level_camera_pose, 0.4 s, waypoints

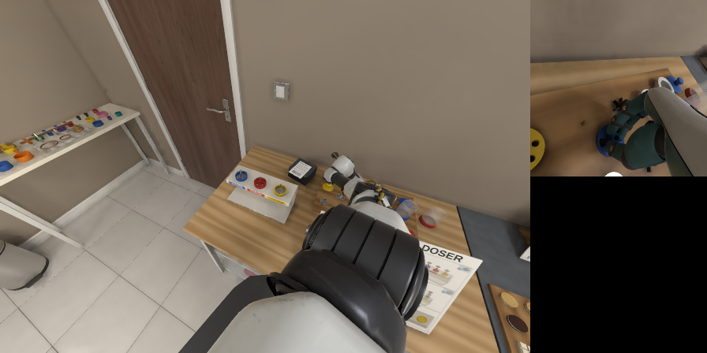R 436 724 591, 0 100 0, 98 0 19, 6, tips 15 35 125, 24 56 125, 7 58 126, -10 40 63, -21 39 57. Base. Head -49 47. Camera 757, 0 73 68, 100 0 0
R609681398500600500598500519006t500500500i500500500m500500500r500500500l500500500 B500500500 E500500

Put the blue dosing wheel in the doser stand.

R606674400500600500598500521000t501510497i499496499m500494498r500500496l501500497
